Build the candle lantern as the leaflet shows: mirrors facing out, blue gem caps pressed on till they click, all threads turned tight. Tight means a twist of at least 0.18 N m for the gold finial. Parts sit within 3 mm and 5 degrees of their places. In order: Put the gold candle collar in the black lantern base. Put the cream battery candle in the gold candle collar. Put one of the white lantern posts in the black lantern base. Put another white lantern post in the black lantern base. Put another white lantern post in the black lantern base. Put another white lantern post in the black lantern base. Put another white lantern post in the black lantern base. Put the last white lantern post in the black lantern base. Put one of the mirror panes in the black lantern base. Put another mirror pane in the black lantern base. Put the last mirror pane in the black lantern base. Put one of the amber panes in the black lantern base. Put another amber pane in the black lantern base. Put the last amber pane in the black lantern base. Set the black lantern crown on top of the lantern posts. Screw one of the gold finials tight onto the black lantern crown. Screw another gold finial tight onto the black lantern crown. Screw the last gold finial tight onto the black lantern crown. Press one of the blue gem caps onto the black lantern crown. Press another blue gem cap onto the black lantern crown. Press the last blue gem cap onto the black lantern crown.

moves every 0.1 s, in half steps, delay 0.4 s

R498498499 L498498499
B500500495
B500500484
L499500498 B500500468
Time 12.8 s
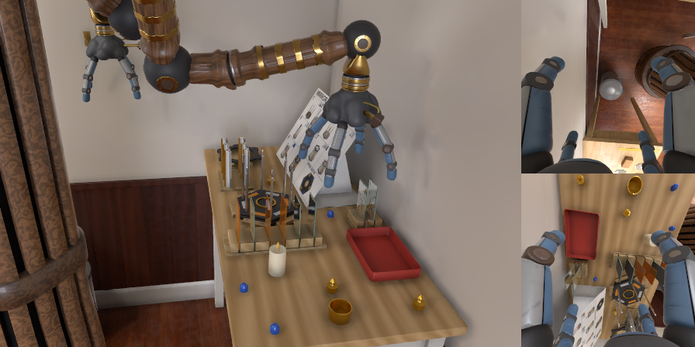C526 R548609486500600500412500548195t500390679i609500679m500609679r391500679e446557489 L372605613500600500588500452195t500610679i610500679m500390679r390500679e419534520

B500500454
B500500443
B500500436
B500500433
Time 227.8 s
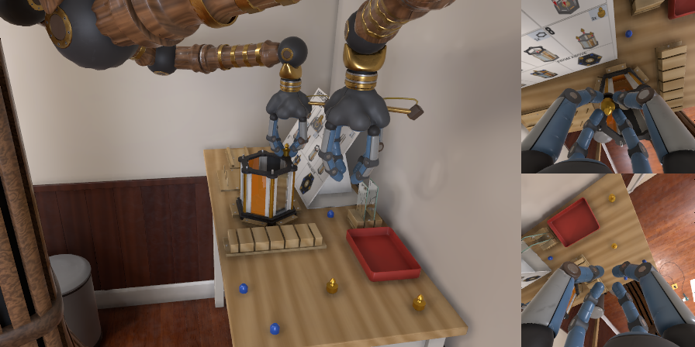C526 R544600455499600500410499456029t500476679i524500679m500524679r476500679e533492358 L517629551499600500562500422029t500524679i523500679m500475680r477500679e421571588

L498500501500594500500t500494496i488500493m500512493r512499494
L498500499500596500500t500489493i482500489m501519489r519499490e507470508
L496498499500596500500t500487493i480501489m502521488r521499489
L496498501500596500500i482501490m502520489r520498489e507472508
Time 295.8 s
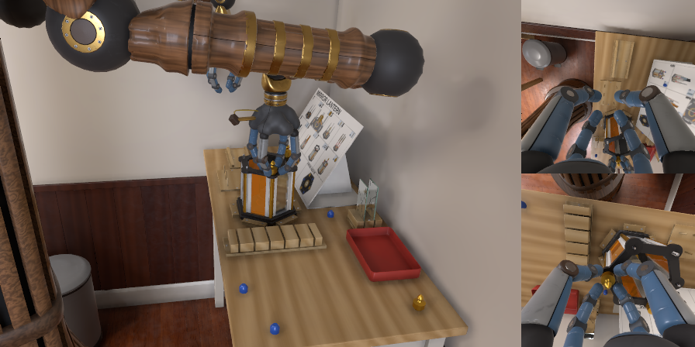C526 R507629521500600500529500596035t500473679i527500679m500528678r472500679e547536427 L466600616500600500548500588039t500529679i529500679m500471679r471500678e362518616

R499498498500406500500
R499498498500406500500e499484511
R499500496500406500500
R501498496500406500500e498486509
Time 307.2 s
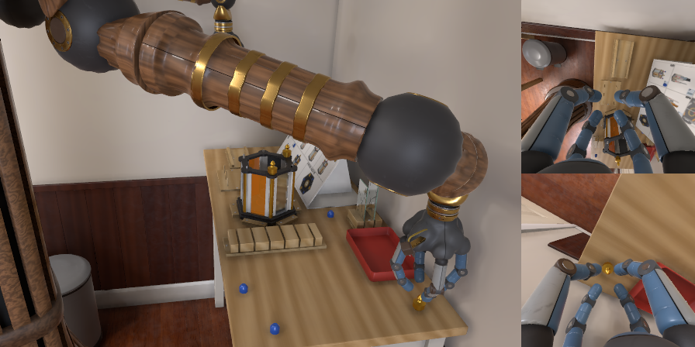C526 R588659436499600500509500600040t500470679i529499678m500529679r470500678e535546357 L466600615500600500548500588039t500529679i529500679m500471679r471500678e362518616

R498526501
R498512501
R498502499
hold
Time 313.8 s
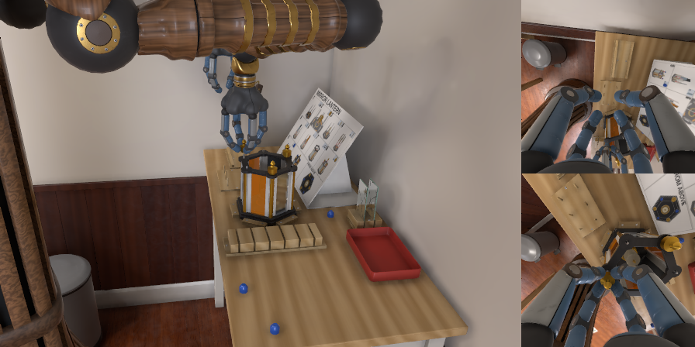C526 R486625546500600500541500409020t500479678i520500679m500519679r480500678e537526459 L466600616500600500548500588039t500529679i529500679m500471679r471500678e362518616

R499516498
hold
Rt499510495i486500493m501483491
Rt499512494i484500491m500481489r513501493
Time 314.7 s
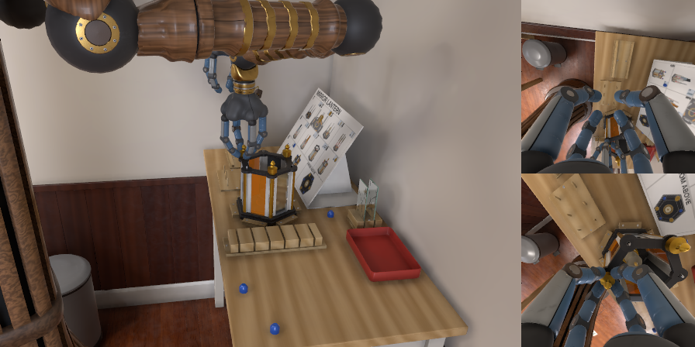C526 R486629546500600501541501409019t500480678i519501678m500518678r480500678e537528459 L466600616500600500548500588039t500529679i529500679m500471679r471500678e362518616

R499502496502570499500
R499502496501582502500
R499502496501588502500e498520501
R497502497502592501500t499514493
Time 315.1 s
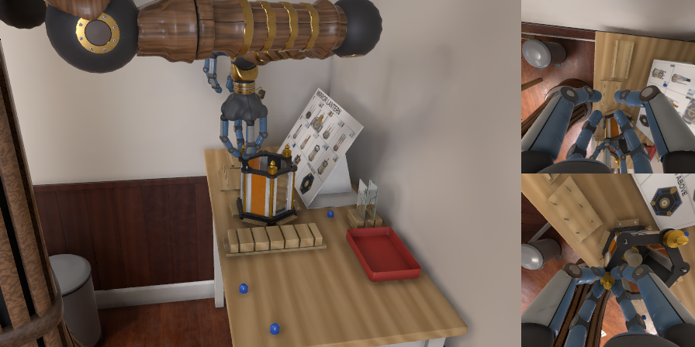C526 R486629546501600502522501402019t500480678i519500678m500518678r480500678e537528459 L466600616500600500548500588039t500529679i529500679m500471679r471500678e362518616

R497502497502592501500t499514493e498516501
R499502498501592502500t499514493
R499502498501592502500t499514492e497518503
R498502499501592502500t499513492
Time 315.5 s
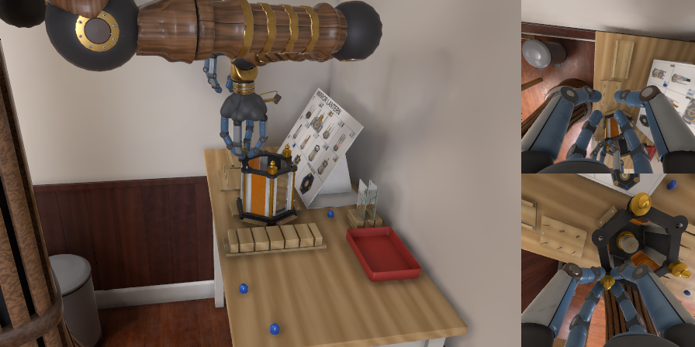C526 R486629546501600502457502410019t500480678i519500678m500518678r480500678e537532458 L466600616500600500548500588039t500529679i529500679m500471679r471500678e362518616

R498502499502594499500t499513492e498520501
R499502498502594499500t499513493e497518503
R499502498501594502500t499513493
R499502498501596502500t499513493e498524499
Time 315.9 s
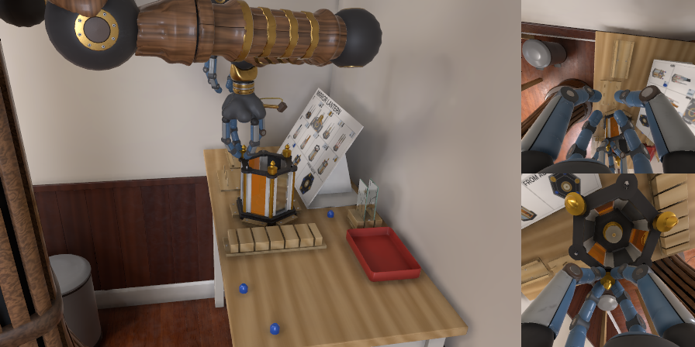C526 R486629546501600502409501459019t500480678i519501678m500518678r480500678e537535457 L466600616500600500548500588039t500529679i529500679m500471679r471500678e362518616

R499502498502596501500t499513493m500479487
R499502498502596501500t499513492e498520499
R499502498502596501500t499514492
R501502498500596500500t499513492e496526499
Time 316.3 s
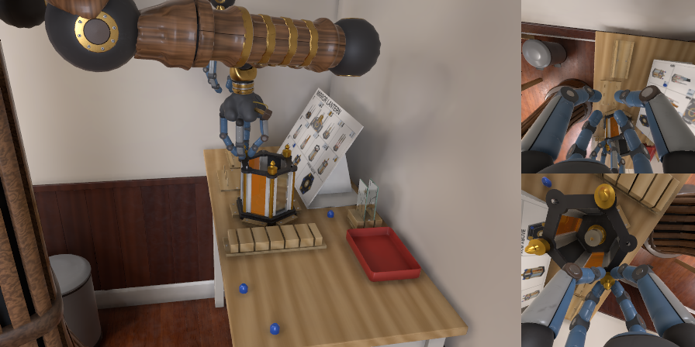C526 R486629546501600501405501531019t500480678i519501678m500518678r480500678e537539457 L466600616500600500548500588039t500529679i529500679m500471679r471500678e362518616

R501502498501596502500t499513493
R501502498502596501500t499513493e496524499
R501502498502596499500t498513493
R501502498502596499500t498513493
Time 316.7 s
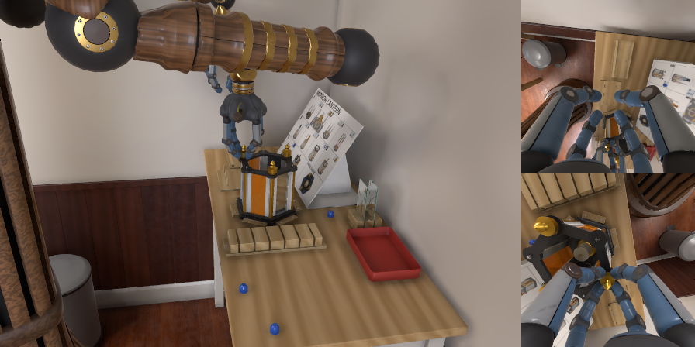C526 R486629546502600501450500587019t500480678i519501678m500519678r480500678e537543456 L466600616500600500548500588039t500529679i529500679m500471679r471500678e362518616

R501502498502596501500t498513493e494530495
R501502498502596501500t498513493
R501502496501596502500t498513493e493528498
R501502496501596502500t498513493
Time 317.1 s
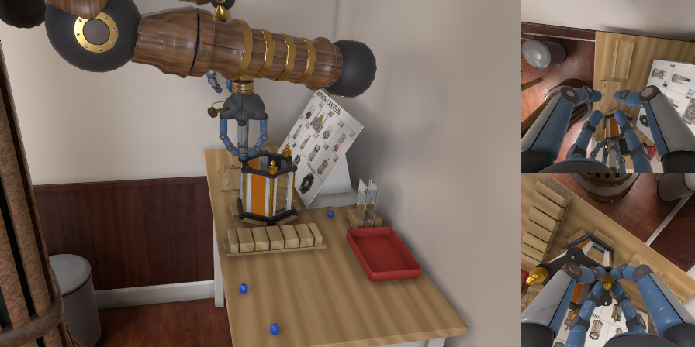C526 R486629546502600501522498598019t500480678i519501678m500518678r480500678e536549455 L466600616500600500548500588039t500529679i529500679m500471679r471500678e362518616

R501502496502594501500t498513493e492534494
R501502496502594499500t498513493
R501502496502596499500t498513493e489532499
R501502496502596501500t498513493m501478487
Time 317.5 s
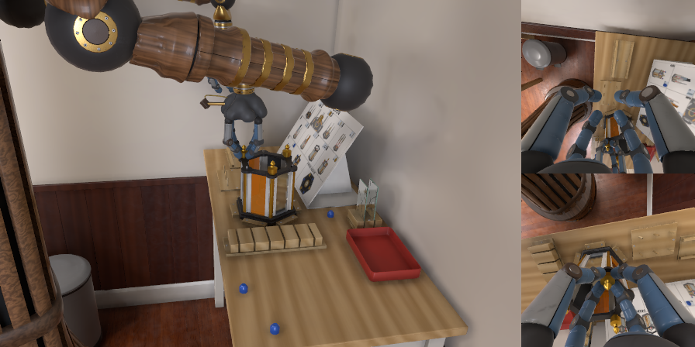C526 R486629546501600501582499557019t500480678i519501678m500518678r480500678e535555454 L466600616500600500548500588039t500529679i529500679m500471679r471500678e362518616

R500502494502596501500t498513493e488536495
R499502496501596502500t498514493
R499502496500594500500t498514493r514501493e483538499
R499502496500562500500t498514493
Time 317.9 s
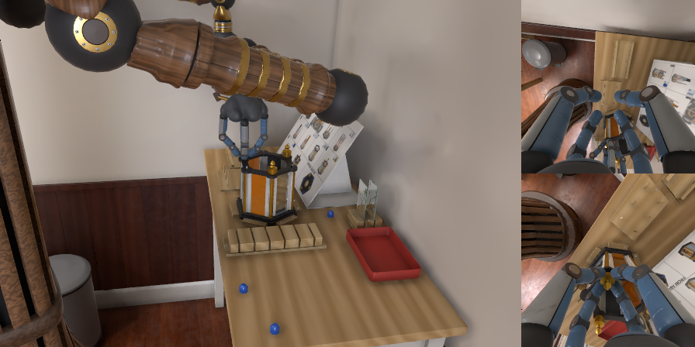C526 R486629546501600501599499488019t500480678i519500678m500518678r480500678e533562452 L466600616500600500548500588039t500529679i529500679m500471679r471500678e362518616

R499502496500524500500t498514493
Rt498514492
Rt498514492
Rt498512494i485500492m500481490r512501494
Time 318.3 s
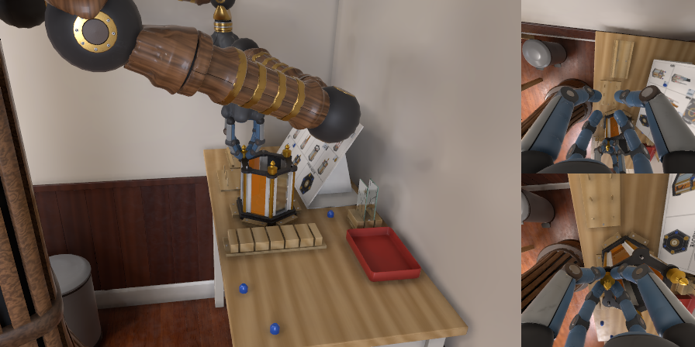C526 R486629546501600501573500432019t500480678i519500678m500518678r480500678e530569451 L466600616500600500548500588039t500529679i529500679m500471679r471500678e362518616

Rt499505498i494500497m500492496r505500498
R499502496499496498500t500499500i501500500m500501500r499500500
R499502496499492498500t500499500i501500500r499500500
R499502496500488500500t500498500i501500500m500502500r498500500
R499500496500476500500t500498500i502500500m500502500r498500500e505486503
R499498496500460500500t500496500i505500500m500505500r495500500
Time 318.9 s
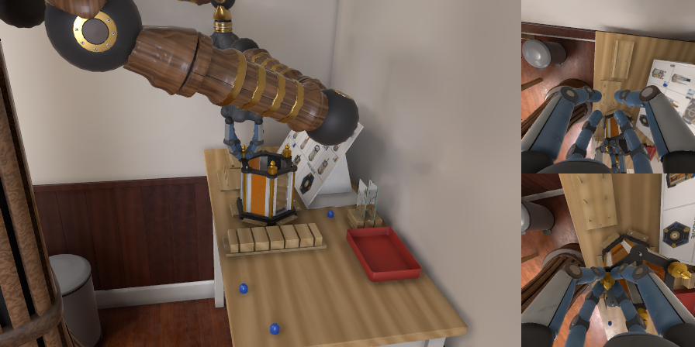C526 R486629546501600501572500430020t500479679i520501679m500519679r480499679e530570451 L466600616500600500548500588039t500529679i529500679m500471679r471500678e362518616

R499496498498436501500t500495500i506499500m500506500
R499494498498414501500t500497500i504499500e511466509
R499494498499406502500
R499496498499406502500r499501500e509468508
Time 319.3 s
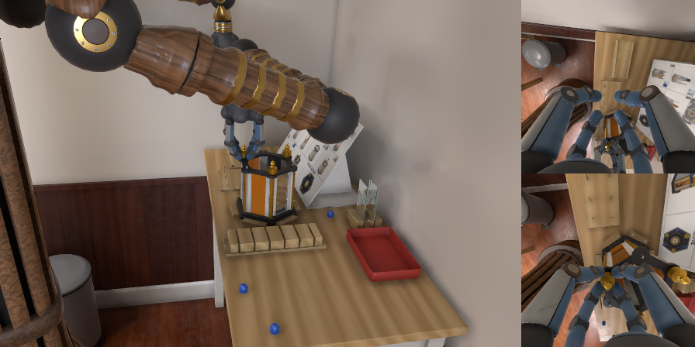C526 R486630546501600501582500442025t500476679i522501679m500521679r478499679e531567451 L466600616500600500548500588039t500529679i529500679m500471679r471500678e362518616

R499498496500406500500
R499496498500408500500m500501500e507468508
R499498496500408500500
R501496498500408500500e506472507
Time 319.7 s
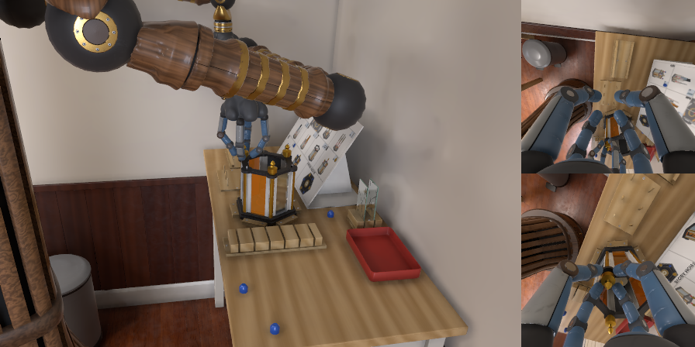C526 R486629546500600500600500504034t500473679i527500679m500526679r474499679e534560453 L466600616500600500548500588039t500529679i529500679m500471679r471500678e362518616

R499498496500408500500
R499498498500408500500e504472507
R499500498498406501500
R501498496498406501500
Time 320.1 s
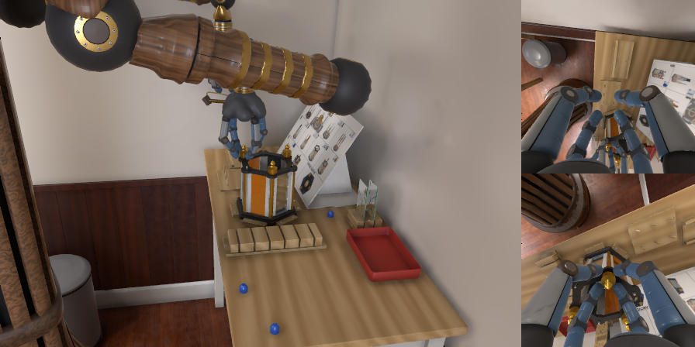C526 R486629546501600500572500569035t500473679i527500679m500527679r473500679e535553454 L466600616500600500548500588039t500529679i529500679m500471679r471500678e362518616

R499498496501408502500e503480503
R501498498501408502500
R499498498500408500500e500480508
R499498498500408500500
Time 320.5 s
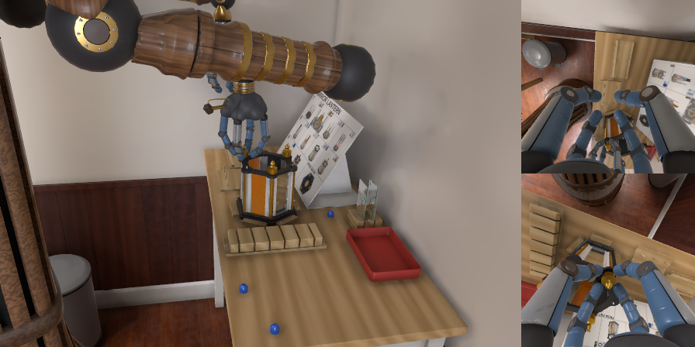C526 R486629546501600499507501600035t500473679i527500679m500527679r473500679e536548455 L466600616500600500548500588039t500529679i529500679m500471679r471500678e362518616

R499498496500408500500e500484506
R499498496500408500500
R499498498502406499500e500482506
R499498498500406500500
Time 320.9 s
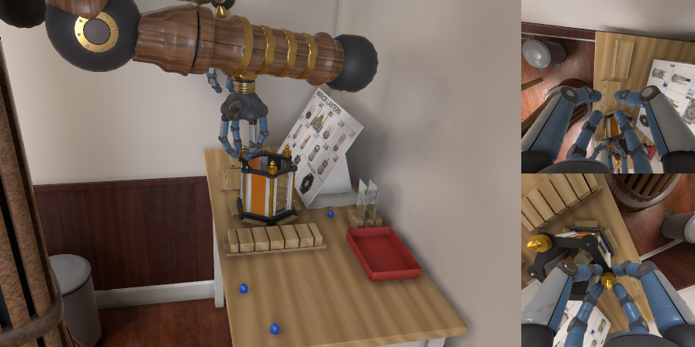C526 R486629546500600500440500580035t500473679i527500679m500527679r473500679e537543456 L466600616500600500548500588039t500529679i529500679m500471679r471500678e362518616

R501498496500408500500e499488504
R501498496500408500500
R499498496500408500500e499488504
R498498499501408502500e500482506
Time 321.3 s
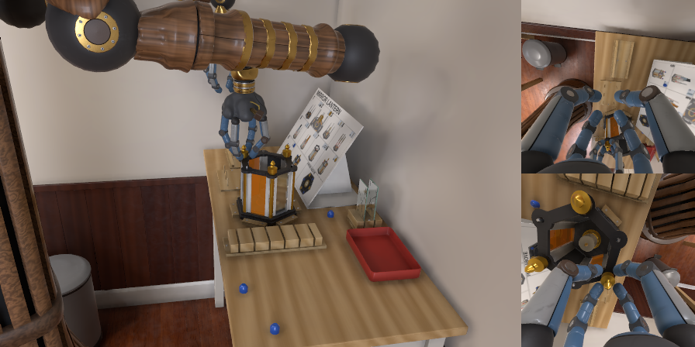C526 R486629546500600500402500519035t500473679i527500679m500527679r473500679e537539457 L466600616500600500548500588039t500529679i529500679m500471679r471500678e362518616

R499498498501406502500
R501498498500406500500
R499498496502408499500e497492505
R499498496502408499500
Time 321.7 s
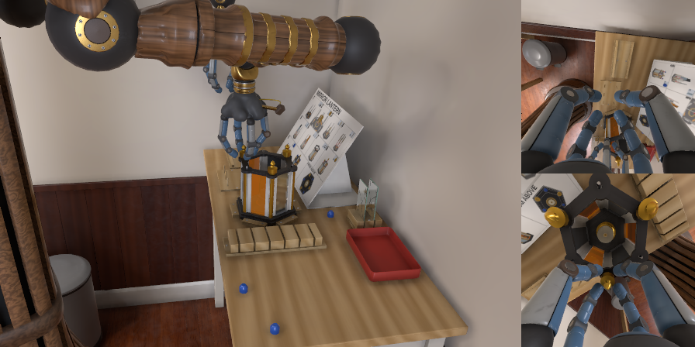C526 R486629546500600500413500450035t500473679i527500679m500527679r473500679e537535457 L466600616500600500548500588039t500529679i529500679m500471679r471500678e362518616

R499498496500408500500e498486507
R499500496500414500500
R502498499500448500500
R501498498500484500500
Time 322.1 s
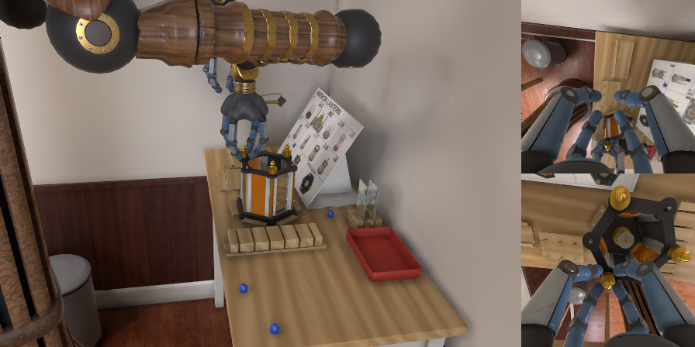C526 R486629546500600500469500405035t500473679i527500679m500527679r473500679e537533458 L466600616500600500548500588039t500529679i529500679m500471679r471500678e362518616

hold
hold
R499498496500504500500t500503500i497500500m500498500r502500500
R499498498500510500500t500505500i495500500m500495500r504500500
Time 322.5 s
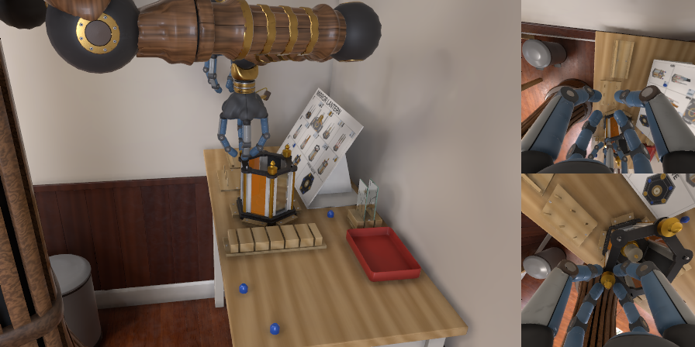C526 R486629546500600500519500402035t500473679i527500679m500527679r473500679e537531459 L466600616500600500548500588039t500529679i529500679m500471679r471500678e362518616

R499498498500526500500t500505500r504500500
R499500496500544500500t500505500i495500500m500495500r505500500e500504500
R499500496502566499500t500505500i495500500m500495500r505500500
R499498498502584499500t500501500i495500500m500495500r505500500
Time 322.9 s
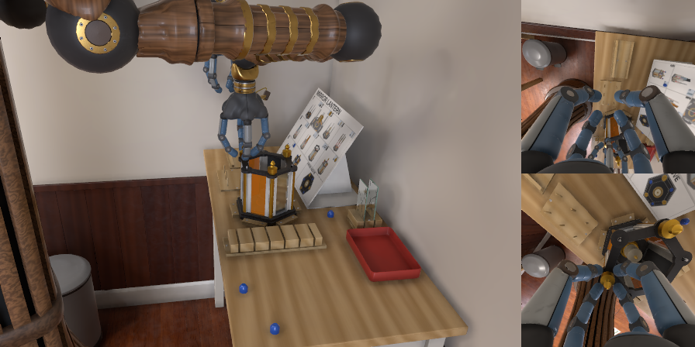C526 R486629546500600500517500401033t500474679i526500679m500527679r474500679e537531459 L466600616500600500548500588039t500529679i529500679m500471679r471500678e362518616

R501500496500590500500t500500499i499501499m500498500r502500500e499514498
R501500496500592500500t500506497i492500495m500493496r507499496
R499500496500590500500t500512494i486501492m500487492r514499492e498514501
R499500496500590500500t500515492i480501489m501481488r520499488
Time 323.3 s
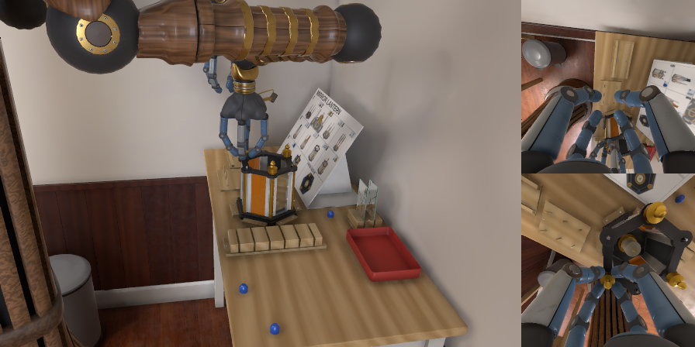C526 R486629546500600500475500403023t500479680i522499680m500522679r479501679e537533458 L466600616500600500548500588039t500529679i529500679m500471679r471500678e362518616

R499500498500590500500i481500490m501482490e498516501
R499498496500592500500
R499498496500594500500i482499490e498514501
R499498496500594500500m501482490
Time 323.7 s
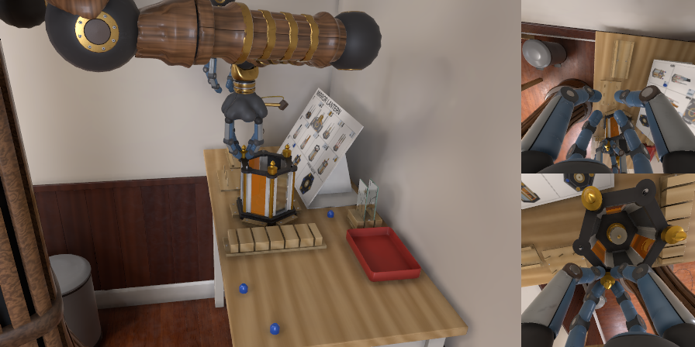C526 R486629546500600500418500442021t500480679i520500678m499520678r479500679e537536457 L466600616500600500548500588039t500529679i529500679m500471679r471500678e362518616

R499498498500594500500
R499498498500594500500e496520501
R499498496500594500500
R501498496500594500500e496522499
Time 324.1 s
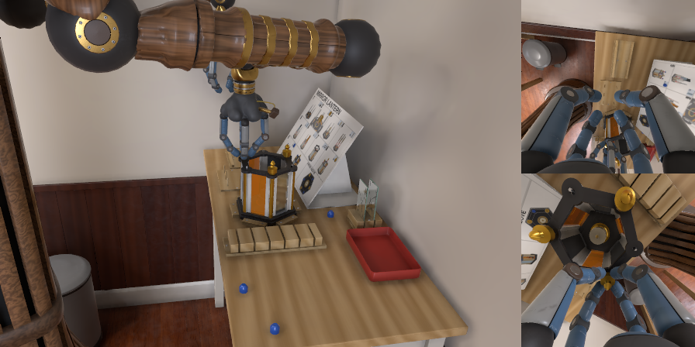C526 R486629546500600500401500511020t500480678i519500678m499520678r480501678e537539456 L466600616500600500548500588039t500529679i529500679m500471679r471500678e362518616

R501498496500594500500
R501498496500594500500e496522499
R501498496500594500500
R501498496500596500500e496520499
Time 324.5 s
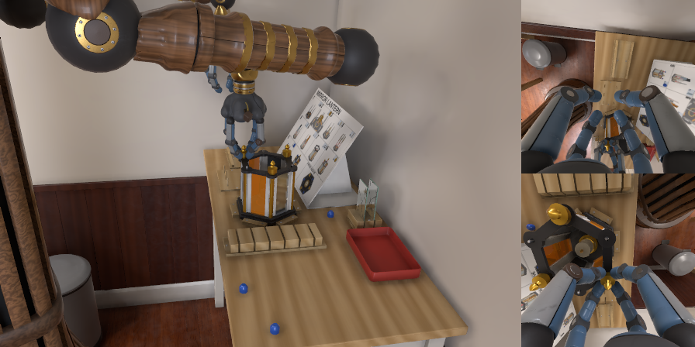C526 R486629546500600500433500575020t500480678i519500678m499520678r480501678e537544456 L466600616500600500548500588039t500529679i529500679m500471679r471500678e362518616

R501498496500596500500
R501498496500594500500e494524500
R501498496500594500500
R501498496500594500500e493528498
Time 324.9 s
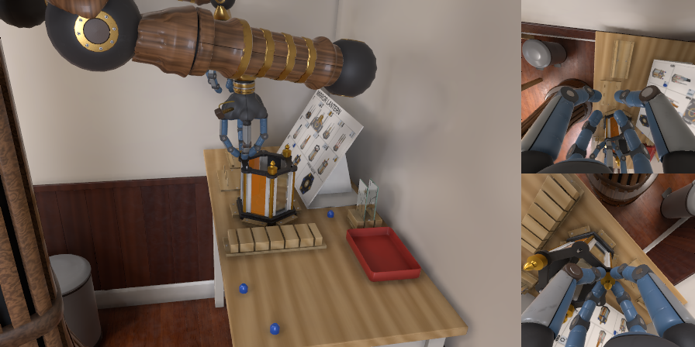C526 R486629546500600500501500600020t500480678i519500678m499520678r480501678e536548455 L466600616500600500548500588039t500529679i529500679m500471679r471500678e362518616

R501498496500594500500
R501498496499594498500e492526500
R499498496499594498500
R499498496500594500500e489530499
